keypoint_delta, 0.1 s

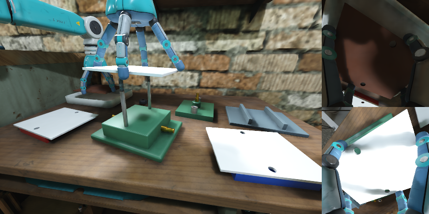R -47 19 254, 1 100 0, 12 0 99, 119, tips 0 -66 124, 83 0 118, 0 66 124, -85 0 118. L -255 119 507, -1 100 -1, 50 1 86, 119, tips 0 66 124, 82 0 118, 0 -66 124, -83 0 118. Base. Head 10 22. Camera 170, 0 38 93, 100 0 0

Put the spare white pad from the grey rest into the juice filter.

R499499500501501514498500485t500515503i496500502m500477503r500500500 L500499500493501487508501512t500485502i494500503m500523503r506500503
